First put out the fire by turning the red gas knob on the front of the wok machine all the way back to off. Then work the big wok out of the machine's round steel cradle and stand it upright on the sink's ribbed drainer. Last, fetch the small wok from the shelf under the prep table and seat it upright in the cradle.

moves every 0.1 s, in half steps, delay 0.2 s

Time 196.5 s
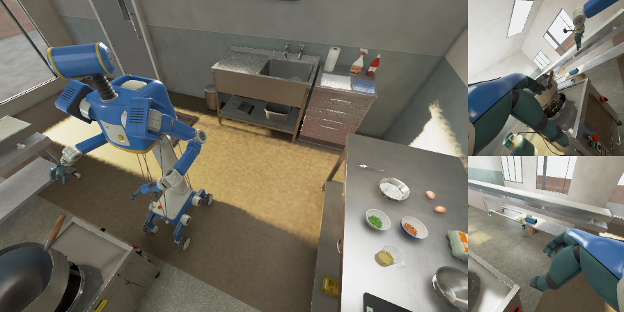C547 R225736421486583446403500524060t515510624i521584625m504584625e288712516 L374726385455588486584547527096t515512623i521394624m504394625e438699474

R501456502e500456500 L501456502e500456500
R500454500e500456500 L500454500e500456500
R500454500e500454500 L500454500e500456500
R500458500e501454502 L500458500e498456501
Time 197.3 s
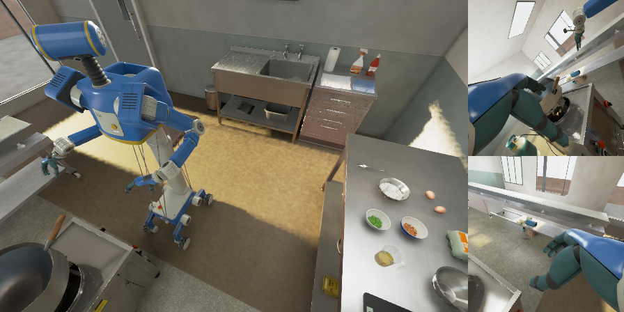C547 R224720421486583446403500524060t515510624i521584625m504584625e289694517 L374711385455588486584547527096t515512623i521394624m504394625e437681474

hold
R500496500
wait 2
B500503500
B501512500
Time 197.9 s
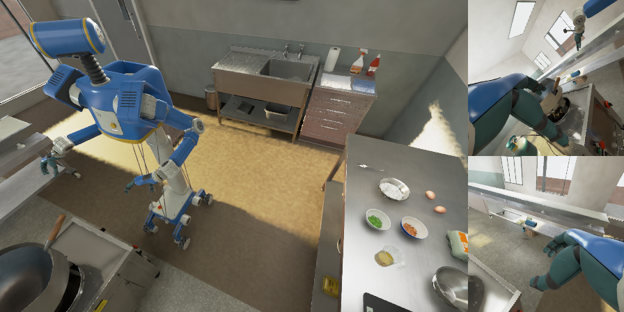C547 R225719421486583446403500524060t515510624i521584625m504584625e289694517 L374710385455588486584547527096t515512623i521394624m504394625e437681474

L502498499 B502524499
B503536499
B503546499
B504555499
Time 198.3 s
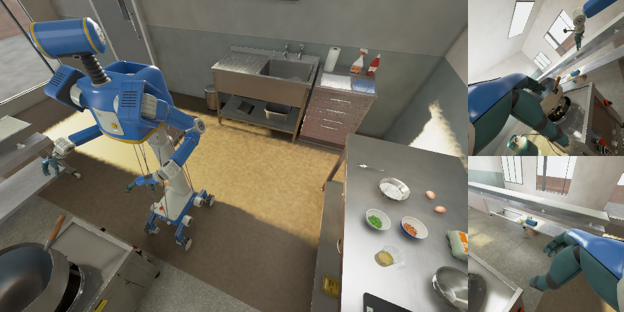C547 R230720418487583445403501525060t515510624i521584625m504584625e297694513 L380710382456589485584547527096t515512623i521394624m504394625e446681470

B504560498
B505562498
B505561498
B504559499
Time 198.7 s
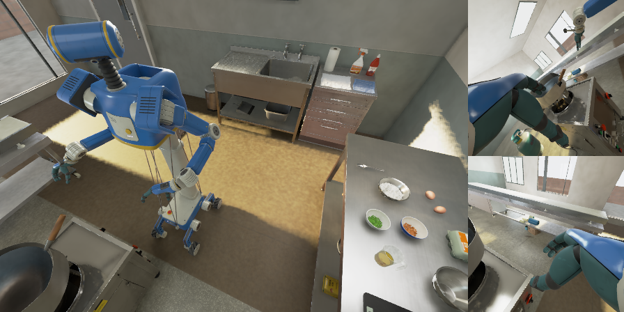C547 R257719406486583446403500525060t515510624i521584625m504584625e321694501 L406710369455588486584547527096t515512623i521394624m504394625e469681457

B504555499
B504548499
B503539499
B502528499
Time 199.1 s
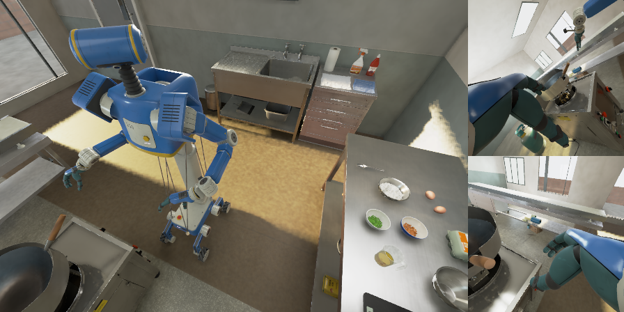C547 R276719396485583446403500525060t515510624i521584625m504584625e338694493 L425710359455588486584547526096t515512623i521394624m504394625e486681449

B501515499
hold
hold
hold
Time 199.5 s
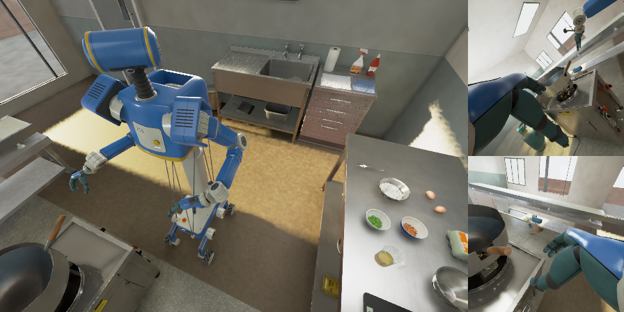C547 R286719391485583446403499526060t515510624i521584625m504584625e349694487 L435711354454588487584548526096t515512623i521394624m504394625e497681443

hold
hold
hold
hold
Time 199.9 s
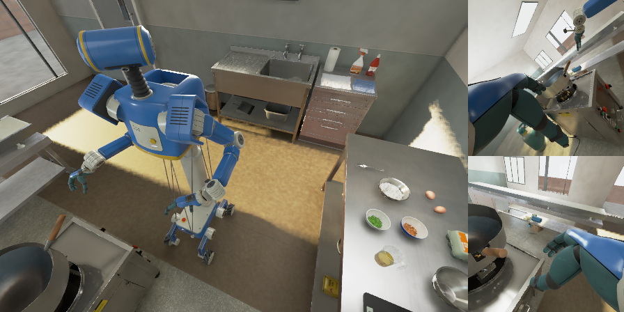C547 R283720393486583446403500526060t515510624i521584625m504584625e349694487 L432710355455588486584547526096t515512623i521394624m504394625e497681443

hold
hold
hold
R481502479504498495500
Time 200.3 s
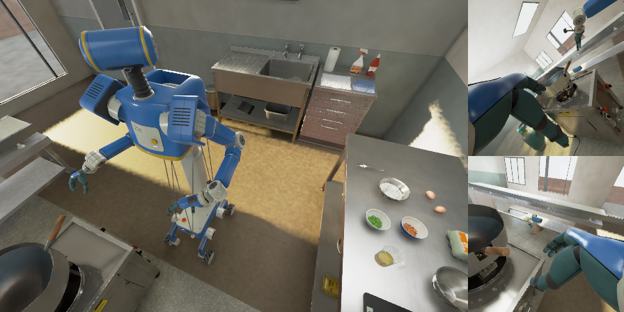C547 R285719392485583446403500526060t515510624i521584625m504584625e350694487 L433710354455588486584547526096t515512623i521394624m504394625e497681443

R465504453510494490500
R447504426515490485500e409522416
R437506412516490484500e398516399
R438512406515490487500e408508393
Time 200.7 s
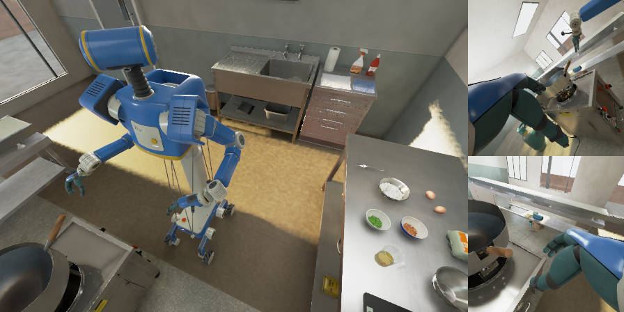C547 R279720384492586450403504522060t515510624i521584625m504584625e340697478 L433710355455588486584547526096t515512623i521394624m504394625e497681443

R443516410514492488500e426500397
R455524420509494491500e446496411
R463528427504498495500e462494425
R470534430
